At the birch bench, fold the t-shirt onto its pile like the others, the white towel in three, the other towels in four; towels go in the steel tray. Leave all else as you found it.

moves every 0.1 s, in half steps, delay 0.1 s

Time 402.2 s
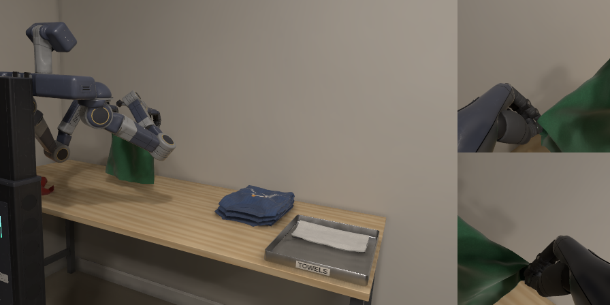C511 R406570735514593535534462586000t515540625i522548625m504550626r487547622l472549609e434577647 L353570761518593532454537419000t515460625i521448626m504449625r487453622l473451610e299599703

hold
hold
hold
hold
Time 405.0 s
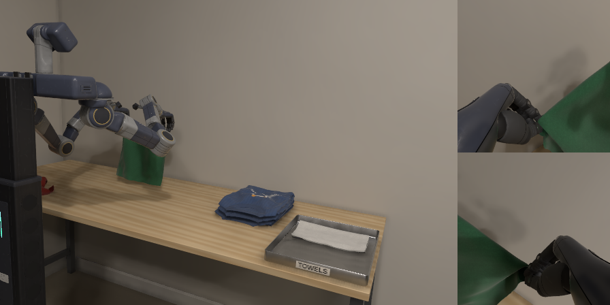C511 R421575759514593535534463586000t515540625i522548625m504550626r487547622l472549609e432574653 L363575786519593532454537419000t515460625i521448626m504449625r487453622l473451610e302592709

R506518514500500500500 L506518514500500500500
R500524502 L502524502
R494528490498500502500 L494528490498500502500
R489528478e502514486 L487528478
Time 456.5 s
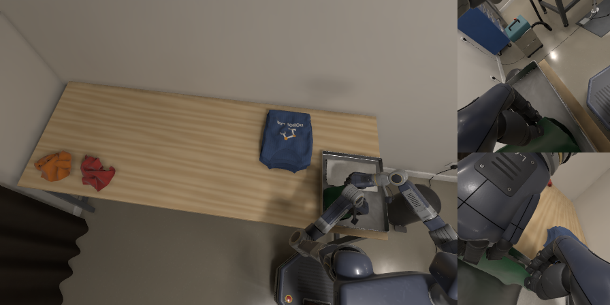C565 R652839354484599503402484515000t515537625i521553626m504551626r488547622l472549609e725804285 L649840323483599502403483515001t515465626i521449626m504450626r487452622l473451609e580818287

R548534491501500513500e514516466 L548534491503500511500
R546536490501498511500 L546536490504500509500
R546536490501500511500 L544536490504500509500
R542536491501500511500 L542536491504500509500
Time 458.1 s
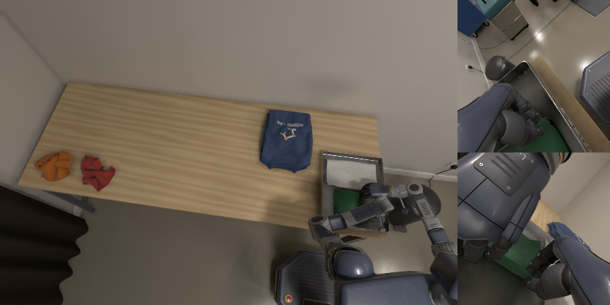C565 R677862350463593506408463514000t515537625i521553626m504551626r488547622l472549609e727811273 L674863319463593505408462514001t515465626i521449626m504450626r487452622l473451609e597812299

hold
hold
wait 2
R501498498t501513496i500494498m500496498r500502500l500501500 L499498498t501483495i499506498m500504498r500499500l500499500
R503496497t501505498i500501499m500503498r499507500l498507500 L501496496t501492497i500496501m499497499r500494500l499493501
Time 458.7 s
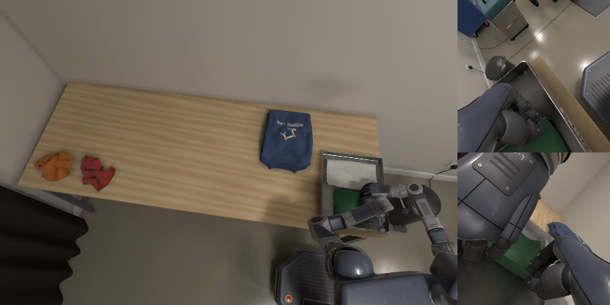C565 R677862350463593506408463514000t515537625i521553626m504551626r488547622l472550609e727811273 L674863319463593505408462514001t515465626i521449626m504450626r487452622l473451609e597812299

R505496497t500497499i500509500m500510500r500513500l499516501 L503496497502500499500t500501498i500491500m500490499r500487501l499487501
R503496497t500493500i500511501m500511500l500513500 L502496499t500505498i500489499m500491498r501490500l500485500
Rt500491500i500509499m500510499r501507499 L501496498t500507499i500490498m500489499r501493499
Rt500495500i500504499m500504499r500506500l502504499 Li500493499m500494500r500495499
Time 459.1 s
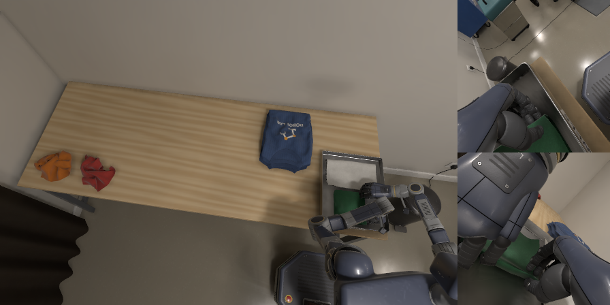C565 R678862350463593506408463514016t515532624i521563626m504563626r488559622l472563610e727811273 L675863319463593506408463514014t515468624i521439625m504440624r488440622l472436610e597812299

Ri500500499 Lt500502501i500498500
hold
R499498498
Lt500499500
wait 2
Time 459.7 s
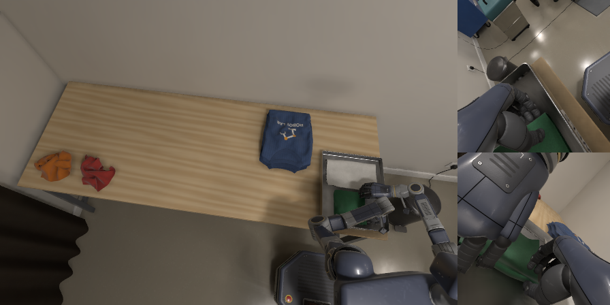C565 R678862350463593506408463514018t515530624i521563625m504564625r488564622l473566609e727811273 L675863319463593506408463514018t515470625i521437625m504436625r487436621l472434609e597812299

hold
R497498497
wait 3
R507492498499500496500t500492500i500508500m500508500r500508500l500508500 L507492498499500496500t500508500i500492500m500492500r500492500l500492500
R513482498498500491500 L513482498498500491500
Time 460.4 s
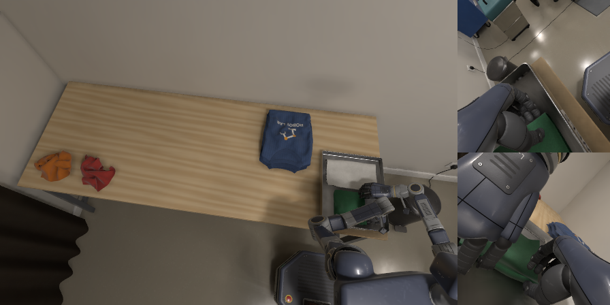C565 R678862350463593506408463514018t515530624i521563625m504564625r488564622l473566609e727811272 L675862319463593506408463514018t515470625i521436625m504436625r487436621l472434609e597812299

R511474497497500489500 L511474497497500489500
R505470497498500487500e519488505 L505468497498498487500
R496462499497500482500 L496460499497500480500
R492454500496500478500 L489454501496500478500
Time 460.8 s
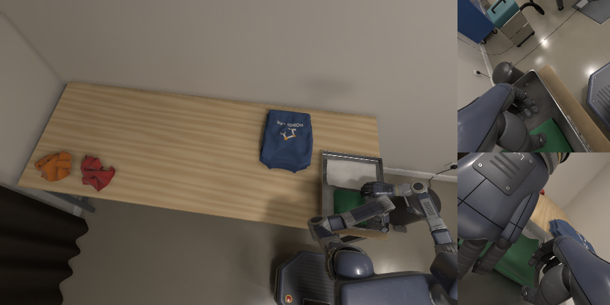C565 R680856350472596504405472514034t515522624i521571625m504572625r488571622l473574609e731809273 L678857319472596504405472514034t515477625i521429625m504428625r487429621l472427609e595813298

R490452497496504478500 L478452504498494479500
R494454498497510482500 L471454508499488481500
R499456496498518487500 L462456510499480487500
R505458495496526491500 L454458514500472492500
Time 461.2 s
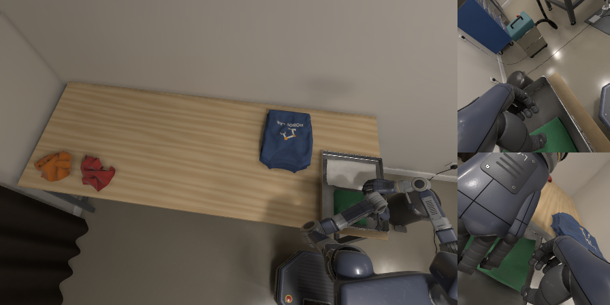C565 R680846350487599502403487520034t515522624i521571625m504572625r488572622l473574609e734807273 L673846320488599502401488508034t515477625i521429625m504428625r487428621l472427609e588817291

R507460496496528493500 L449460517500468492500
R509460496496528493500 L449462519500468492500
R507462496498530493500e515494492 L449462519500468494500
R508462494498530493500e514494494 L447462518500470494500
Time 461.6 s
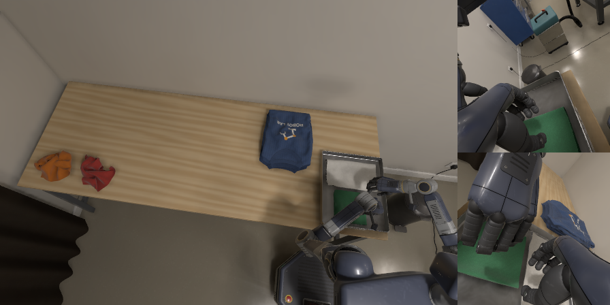C565 R682838349493600502409493541034t515522624i521571625m504572625r488572622l473574609e737806271 L663838324494600500401495484034t515477625i521429625m504428625r487428621l472427609e584821282

R510462494496528493500 L449464519502470492500
R508466494496528493500 L453466520502468494500
R507470491497530495500 L457470521501468496500
R509474490499532498500 L460476522501468498500
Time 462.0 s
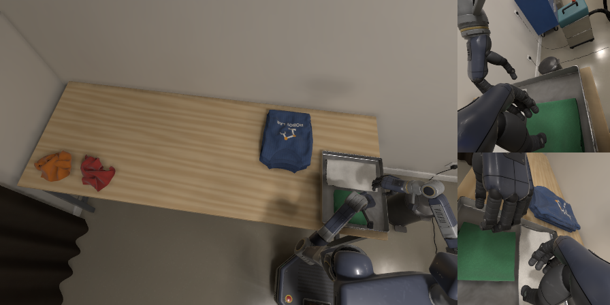C565 R684830348499600500420499560034t515522624i521571625m504572625r488572622l473574609e738806269 L652830329500600500408500461034t515477625i521429625m504428625r487428621l472427609e583822275

R510480488501534498500 L467480522500466500500
R508482488500534500500 L469482522499466502500
R506482487500532500500 L471482523499468502500
R508482488500532500500 L470482525500468500500
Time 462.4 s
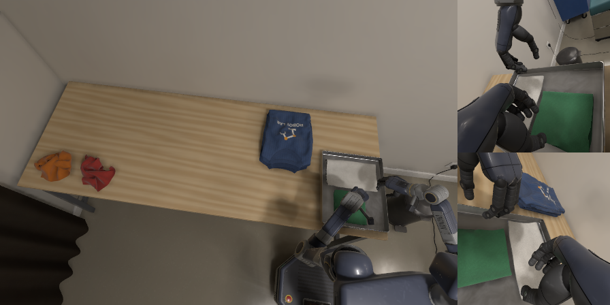C565 R686826346499600500438499578034t515522624i521571625m504572625r488572622l473574609e737809266 L645826334500600500421500439034t515477625i521429625m504428625r487428621l472427609e583822275

R506484485500532500500 L468482524500468500500
R506484487500532500500 L469482522500468500500
R508482488499532498500 L471482523502468501500
R508482488499534498500e498500501 L471484523502466501500
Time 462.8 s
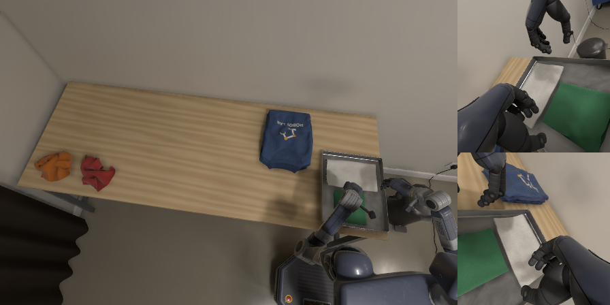C565 R688822344499600500459499591034t515522624i521571625m504572625r488572622l473574609e734811264 L638822339500600500438500421034t515477625i521429625m504428625r487428621l472427609e583822277

R508482488500534500500e498500501 L470484525500466500500
R508484486500532500500 L470482525500468500500
R506484485500532500500 L469484522500468500500
R505484489500530500500 L471484521500470500500
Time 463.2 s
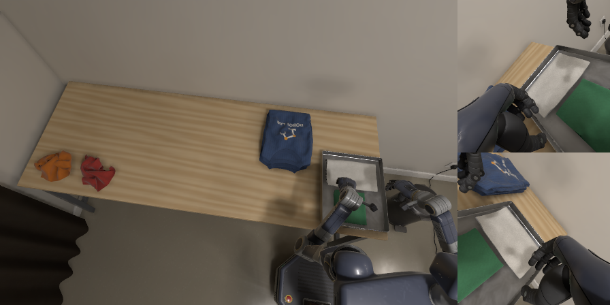C565 R690819341499600500483500599034t515522624i521571625m504572625r488572622l473574609e733812264 L632818345500600500460500408034t515477625i521429625m504428625r487428621l472427609e583821281

R504490493500518500500 L482490512499480502500
hold
hold
L501498498
